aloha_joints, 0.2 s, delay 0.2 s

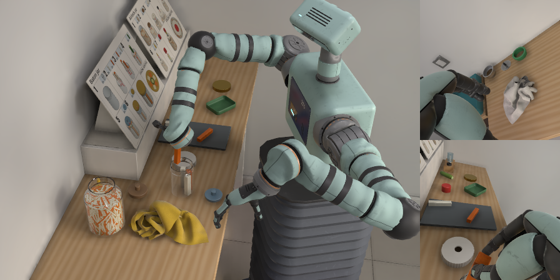R joints 107 22 -119 86 -105 116 1, 423 -150 209, 30 -38 -87, -77 -64 1, 6, tips 13 26 104, 13 53 105, 5 37 61. L joints -19 94 49 116 122 -96 54, 356 433 434, 0 0 -100, -100 0 0, 81, tips 13 10 103, 18 -89 104, 3 -90 105. Torso joints 375. Base. Camera 600 1329 1383, -15 -78 -61, -98 18 2
[-0.330, 1.649, 0.852, 2.026, 2.121, -1.674, 0.948, 1.00, 0.013, 0.010, 0.103, 0.018, -0.089, 0.104, 0.003, -0.090, 0.105, 1.870, 0.391, -2.079, 1.499, -1.829, 2.033, 0.013, 0.08, 0.013, 0.026, 0.104, 0.013, 0.053, 0.105, 0.005, 0.037, 0.061, 0.375, 0.000, 0.000, 0.000]

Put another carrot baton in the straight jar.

[-0.330, 1.650, 0.852, 2.027, 2.121, -1.674, 0.950, 1.00, 0.013, 0.010, 0.103, 0.018, -0.089, 0.104, 0.003, -0.090, 0.105, 1.800, 0.362, -2.100, 1.447, -1.851, 1.990, 0.030, 0.04, 0.013, 0.028, 0.105, 0.013, 0.051, 0.105, 0.005, 0.037, 0.061, 0.375, 0.000, 0.000, 0.000]
